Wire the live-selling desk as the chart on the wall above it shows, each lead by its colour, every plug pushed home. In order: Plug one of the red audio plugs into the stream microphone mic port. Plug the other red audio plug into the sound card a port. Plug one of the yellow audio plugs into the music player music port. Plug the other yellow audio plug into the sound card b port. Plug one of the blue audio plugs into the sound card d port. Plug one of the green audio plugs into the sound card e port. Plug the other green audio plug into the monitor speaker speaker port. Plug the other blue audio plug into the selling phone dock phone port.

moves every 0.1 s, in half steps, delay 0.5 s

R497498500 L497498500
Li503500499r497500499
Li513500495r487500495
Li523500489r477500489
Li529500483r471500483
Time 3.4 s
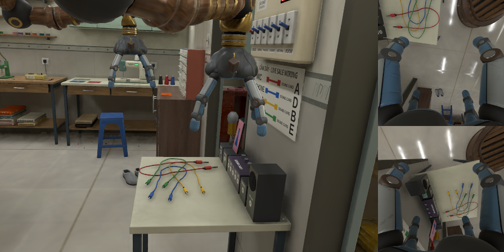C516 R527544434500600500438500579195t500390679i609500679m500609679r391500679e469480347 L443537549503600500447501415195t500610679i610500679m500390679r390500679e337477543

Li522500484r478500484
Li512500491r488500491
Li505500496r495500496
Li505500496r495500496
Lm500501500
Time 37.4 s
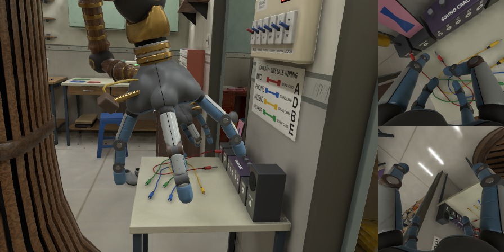C516 R499550373525597503490500600195t500390679i609500679m500609679r391500679e402448312 L511590515546588511532495405023t500521663i551500692m500479663r440500685e404519580

Li485500494r504500498
L499500502i485500493r504500498
Li485500493
Li486500492
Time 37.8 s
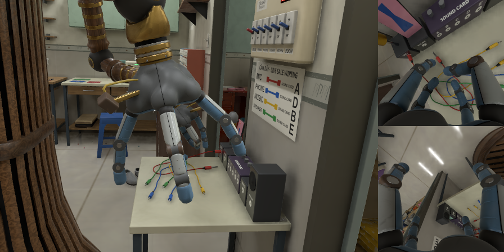C516 R499550373525597503490500600195t500390679i609500679m500609679r391500679e402448312 L511593515549587508532491406023t500521663i531500688m500479663r446500682e403518582

Li486500491
Li501500499
Li495500495
Li488500490
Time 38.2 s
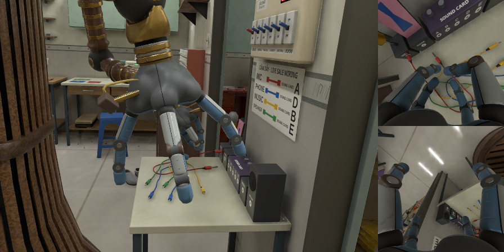C516 R499550373525597503490500600195t500390679i609500679m500609679r391500679e402448312 L511594514550586507532489406023t500521663i509500680m500479663r452500680e403518583

Li487500490
Li489500490
Li493500493
Li495500494
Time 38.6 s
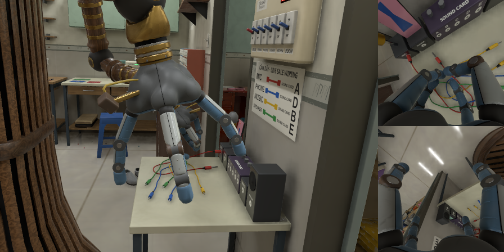C516 R499550373525597503490500600195t500390679i609500679m500609679r391500679e402448312 L511594514550586507532489406023t500521663i498500673m500479663r453500679e403518583

Li497500495
Li498500496
Li498500496
Li498500495
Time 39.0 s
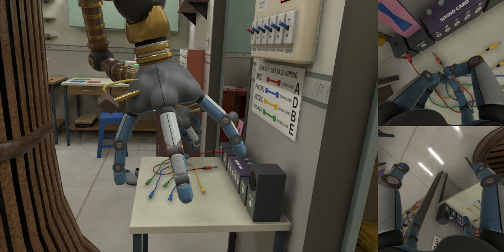C516 R499550373525597503490500600195t500390679i609500679m500609679r391500679e402448312 L511593514550586507532489406023t500521663i485500662m500479663r453500679e403518583

Li498500495
Li498500495
Li498500495r508500500
Li498500495r506500501
Li498500495r513500496
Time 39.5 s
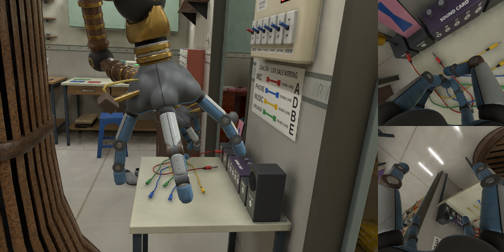C516 R499550373525597503490500600195t500390679i609500679m500609679r391500679e402448312 L511593514550586507532489406023t500521663i478500652m500479663r453500679e403518583

Li498500495r514500495
Li499500495r514500495
Li499500495r514500494
Li499500495r513500493
Li499500495r513500493
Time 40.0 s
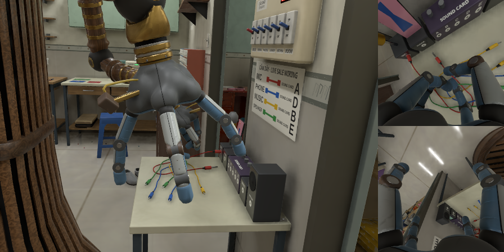C516 R499550373525597503490500600195t500390679i609500679m500609679r391500679e402448312 L511593514550586507532489406023t500521663i476500645m500479663r458500680e403518583

Li499500495r512500492
Li500500495r512500492
Li500500495r512500491
Li500500495r511500491
